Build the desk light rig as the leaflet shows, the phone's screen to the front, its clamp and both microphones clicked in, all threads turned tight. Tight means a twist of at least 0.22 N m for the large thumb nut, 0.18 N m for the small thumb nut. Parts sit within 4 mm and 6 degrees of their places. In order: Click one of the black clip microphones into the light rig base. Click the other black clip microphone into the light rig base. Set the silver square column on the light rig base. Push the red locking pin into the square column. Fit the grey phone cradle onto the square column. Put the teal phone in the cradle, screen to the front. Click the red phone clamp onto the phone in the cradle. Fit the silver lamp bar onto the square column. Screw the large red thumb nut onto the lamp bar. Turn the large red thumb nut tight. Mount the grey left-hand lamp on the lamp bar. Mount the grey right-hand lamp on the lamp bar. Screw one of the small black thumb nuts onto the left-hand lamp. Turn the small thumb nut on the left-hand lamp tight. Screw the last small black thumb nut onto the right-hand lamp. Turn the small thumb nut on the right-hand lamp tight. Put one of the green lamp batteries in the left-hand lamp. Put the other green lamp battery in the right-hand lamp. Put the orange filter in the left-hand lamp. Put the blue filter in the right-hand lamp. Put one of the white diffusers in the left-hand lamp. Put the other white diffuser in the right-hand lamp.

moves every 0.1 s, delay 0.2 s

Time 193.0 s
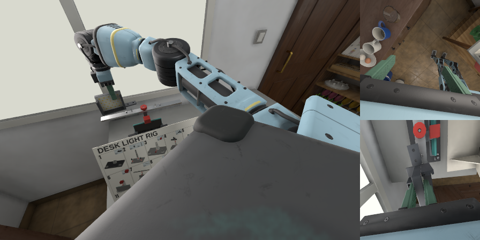C543 R422581372500600500546500411018e494532341 L361559192500600500566500575110e406510130 E451543

hold
hold
hold
R500499499
hold
R501501497500501500500
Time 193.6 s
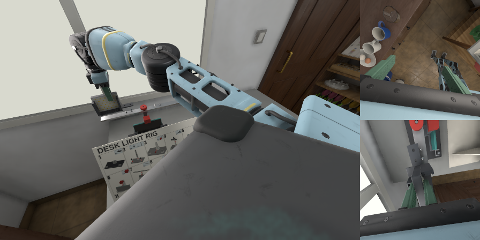C543 R419582372500600500541500409018e488534336 L361559192500600500566500575110e405510129 E451543

R503503491500502500500
R504505488500502500500
R504506492
R502506496499501500500
R500505498
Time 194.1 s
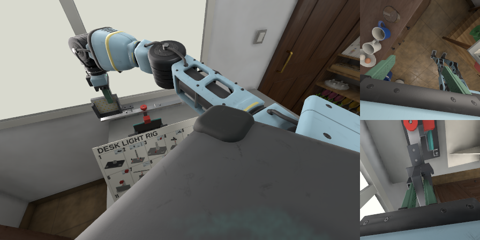C543 R420584368500600500539500408018e492533340 L361559192500600500566500575110e405510129 E451543

R499504500
hold
hold
hold
hold
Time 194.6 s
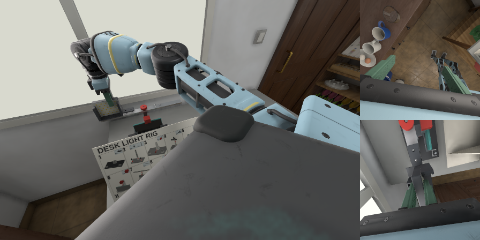C543 R421586368500600499539499408018e493534340 L361559192500600500566500575110e405510129 E451543

hold
R500498500
hold
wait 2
R501504499
R501508499
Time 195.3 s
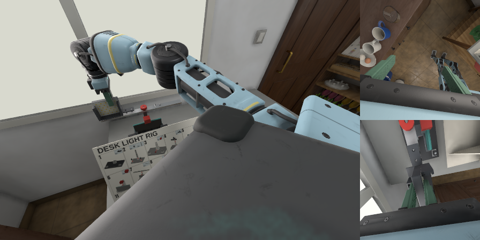C543 R421586368500600499539499408018e493534340 L361559192500600500566500575110e405510129 E451543

R500508500
R500505501
R500502500
hold
hold
